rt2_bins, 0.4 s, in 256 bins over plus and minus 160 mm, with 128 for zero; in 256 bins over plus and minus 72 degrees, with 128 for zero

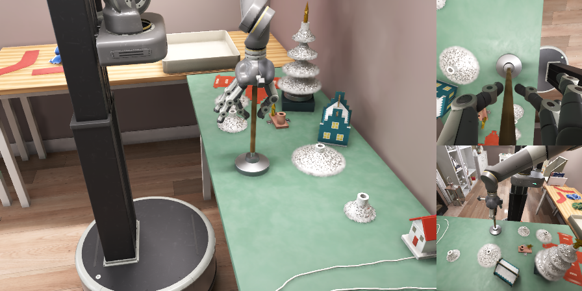R 404 -213 206, 0 0 -100, -100 10 0, 22, tips 0 -24 176, 30 102 173, 0 21 178, -30 108 170. Camera 147 -1252 793, 12 83 -55, 99 -15 -2

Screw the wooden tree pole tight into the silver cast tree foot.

0 128 128 128 128 128 195 228 128 132 128 128 140 119 128 125 128 128 136 121
